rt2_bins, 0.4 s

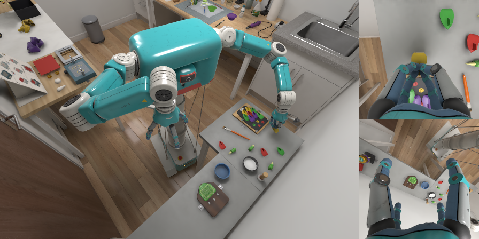R 411 -232 438, 0 0 -100, 0 100 0, 126, tips 0 -73 123, 72 0 123, 0 72 123, -72 0 123. L 487 427 74, 24 3 -97, 82 -54 19, 2, tips 0 6 123, 6 0 123, 0 -9 123, -9 0 124. Base. Camera 703 -340 965, -49 26 -83, 46 89 1

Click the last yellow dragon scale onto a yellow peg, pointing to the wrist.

0 128 128 128 128 128 128 0 128 128 128 128 128 128 128 128 128 128 128 128 63 109 134 126 130 133 255 128 128 128 128 128 128 128 128 128 128 128 128 128 128 128
